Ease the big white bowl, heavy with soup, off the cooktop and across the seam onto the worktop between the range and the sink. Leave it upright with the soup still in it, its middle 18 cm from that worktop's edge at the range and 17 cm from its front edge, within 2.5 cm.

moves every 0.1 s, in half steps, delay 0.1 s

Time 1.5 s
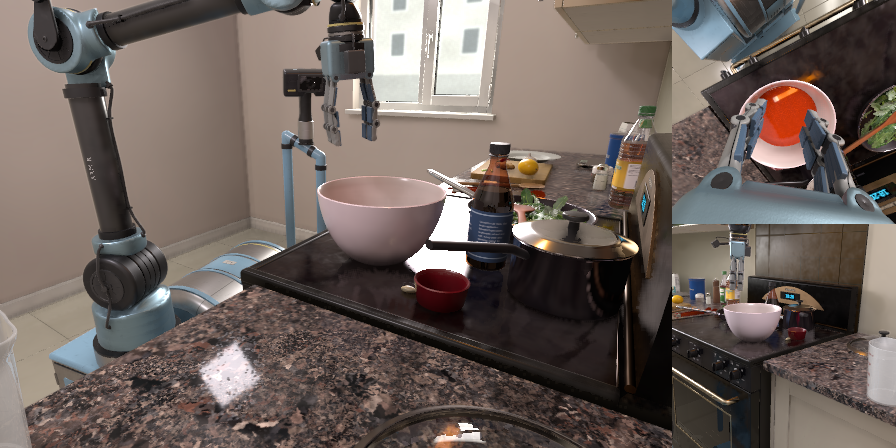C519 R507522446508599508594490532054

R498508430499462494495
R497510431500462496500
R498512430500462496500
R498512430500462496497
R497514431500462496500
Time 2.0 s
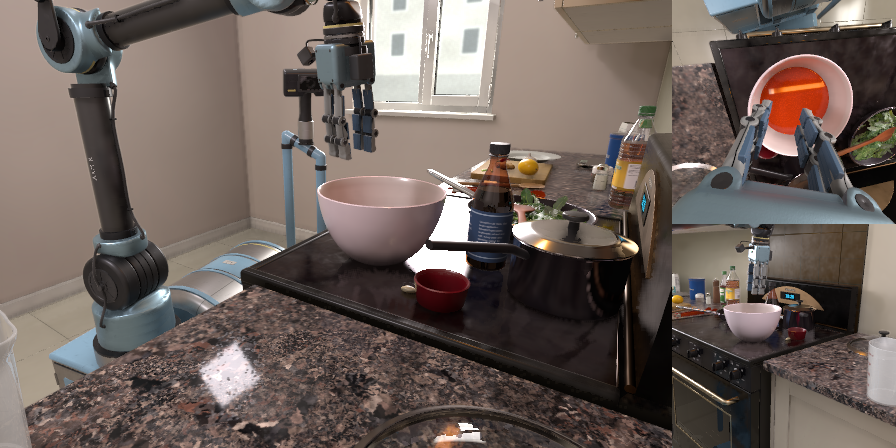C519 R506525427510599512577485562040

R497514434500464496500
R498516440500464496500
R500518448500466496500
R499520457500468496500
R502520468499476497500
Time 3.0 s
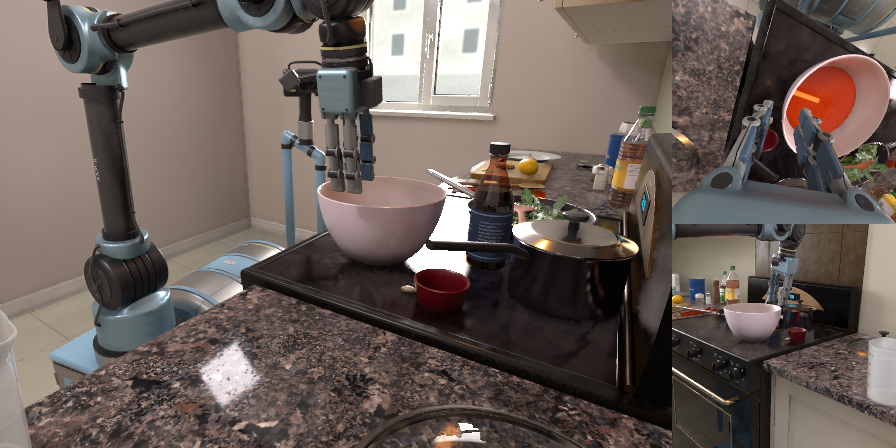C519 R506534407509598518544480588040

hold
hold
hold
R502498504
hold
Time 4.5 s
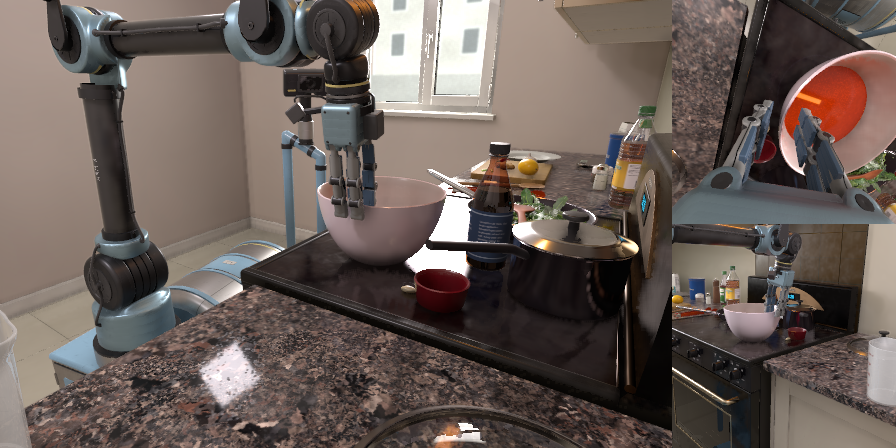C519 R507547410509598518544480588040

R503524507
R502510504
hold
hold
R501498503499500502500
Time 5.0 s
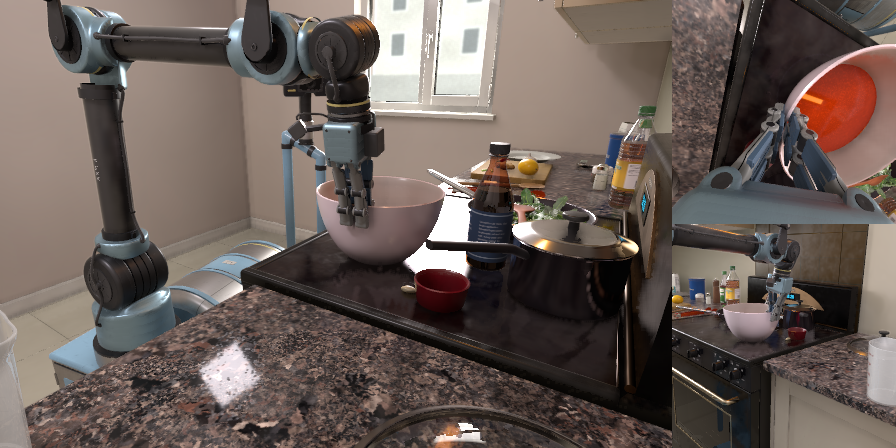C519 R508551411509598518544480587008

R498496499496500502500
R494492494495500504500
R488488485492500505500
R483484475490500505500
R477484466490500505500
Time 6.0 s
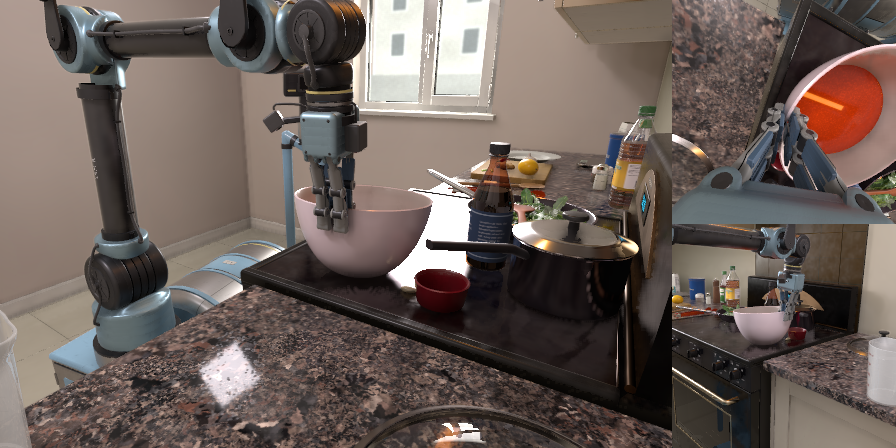C519 R498548395504599510545489589008

R462496433
R463496431
R462496433
R465496432
R466496431
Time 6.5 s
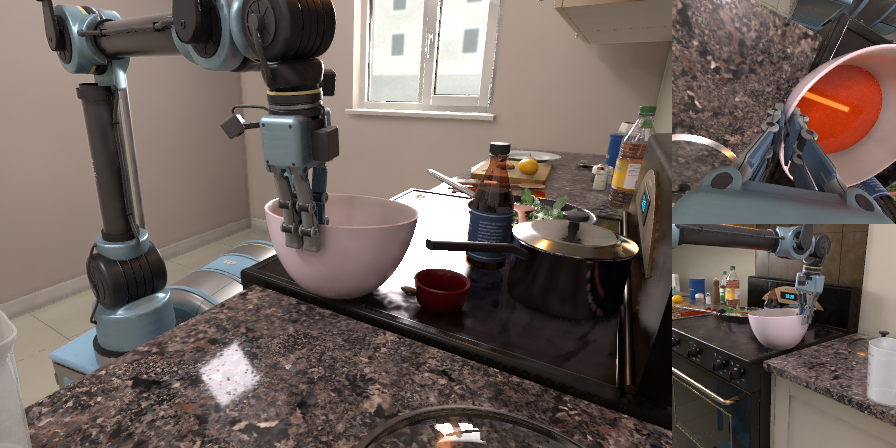C519 R488548377504599510545489588008

R467498429
R464498430
R467496429
R465496428
R467498429
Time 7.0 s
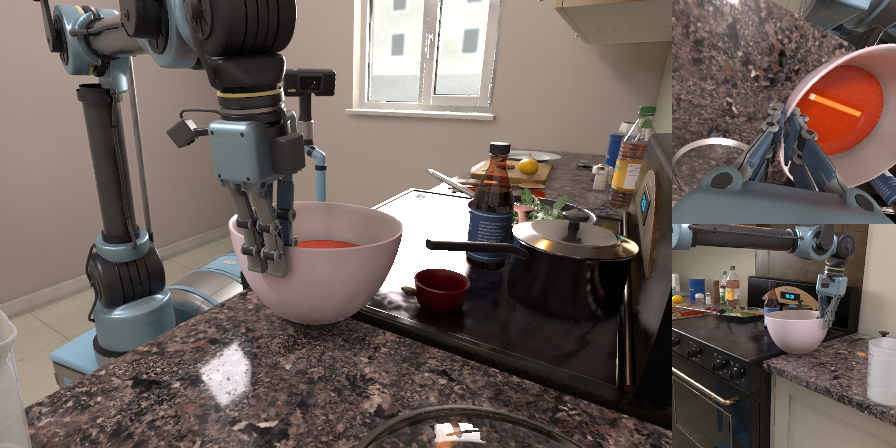C519 R479548358505599510545489589008

R467496429
R468498427504500498500
R468500427505500496500
R469504430505502496500
R470504436505502496500
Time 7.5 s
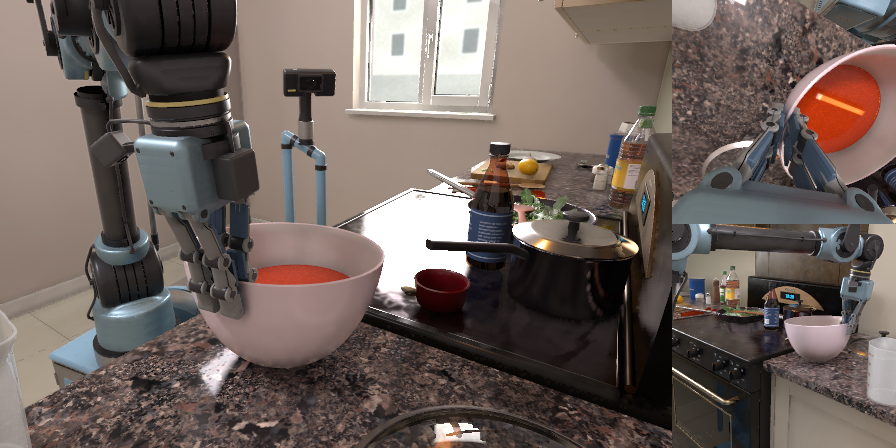C519 R470549339506599511545487589008

R474506441507500497500
R479506448506500499500
R484506459503502499500
R486504470503502499500
R490502479
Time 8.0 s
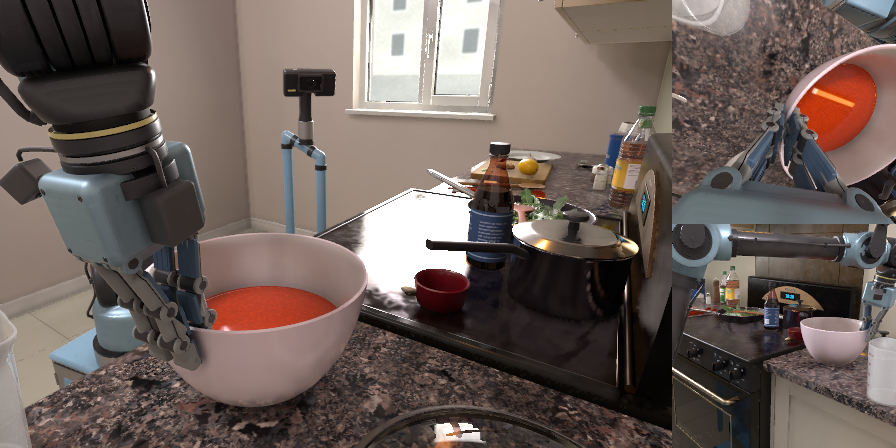C519 R464552325509598517544481588008

R496500488
R499500497501500503500
R500500500
hold
hold
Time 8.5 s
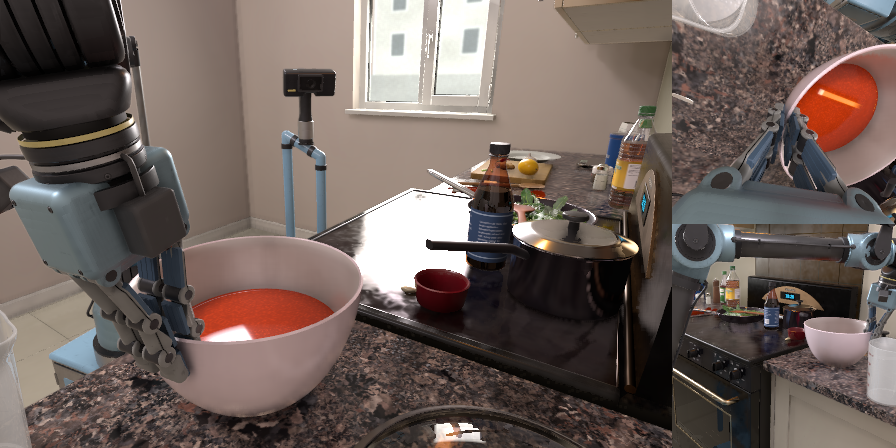C519 R463552323510598517544480587008

R502504501501500503520
hold
hold
R502498504
R502490501
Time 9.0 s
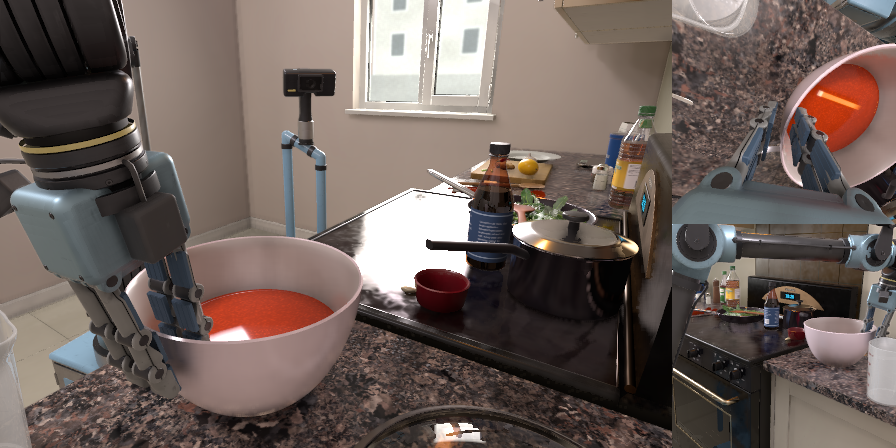C519 R463553323509598517544480587028

R500476500
R498458496
R493436496
R488422500
R482418513
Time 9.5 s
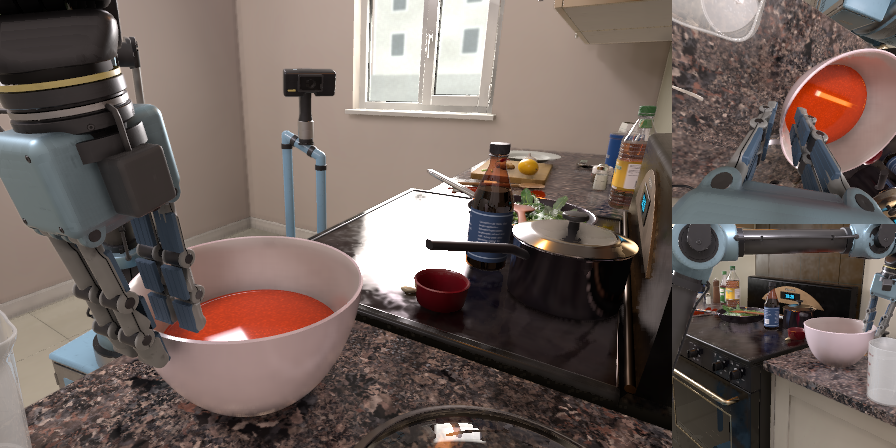C519 R462543322509598517544480587028

R477426525500500500527
R473436538
R475452539500500500540
R482470531500500500535
R491484518
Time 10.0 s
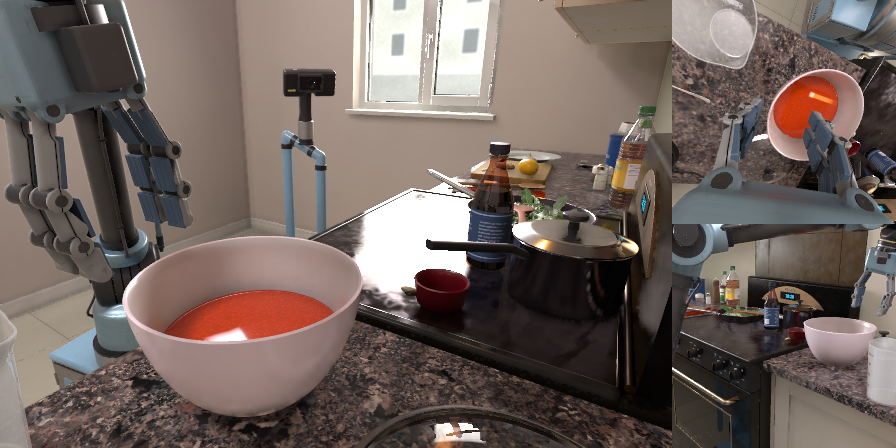C519 R456527328509598517544480587074

R499492509
hold
hold
hold
hold
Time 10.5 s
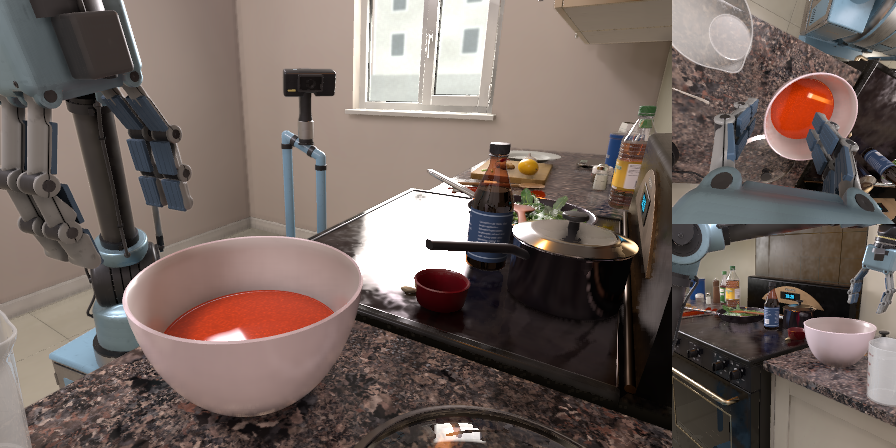C519 R455526330509598518544480587080

hold
hold
hold
hold
hold
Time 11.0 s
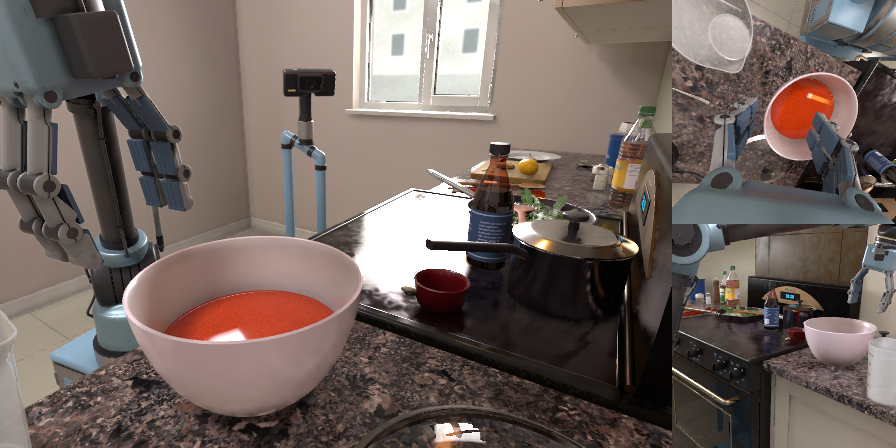C519 R455526330509598518544480587080

hold
hold
hold
hold
hold
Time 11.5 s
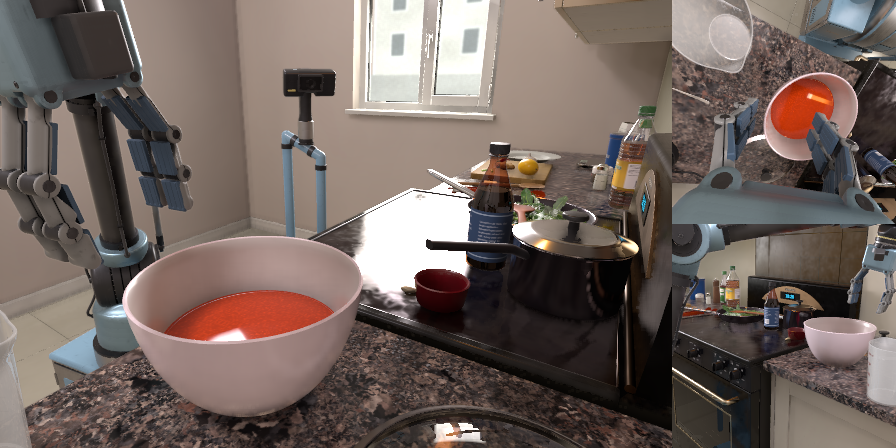C519 R455526330509598518544480587080

hold
hold
hold
hold
hold
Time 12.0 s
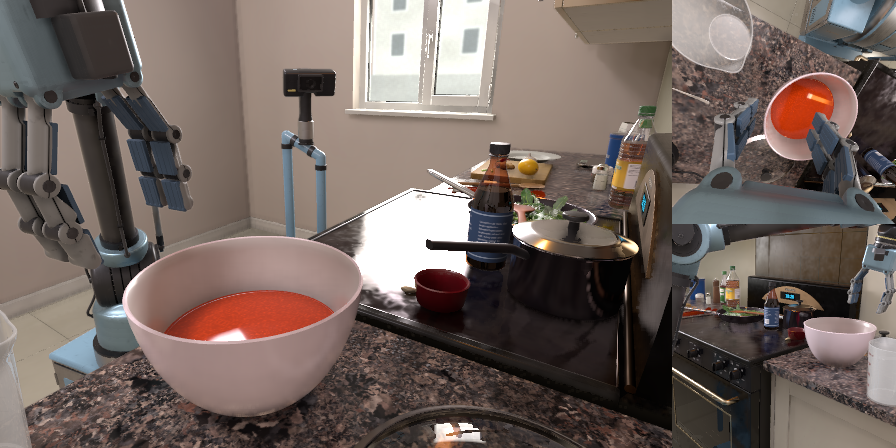C519 R455526330509598518544480587080

done
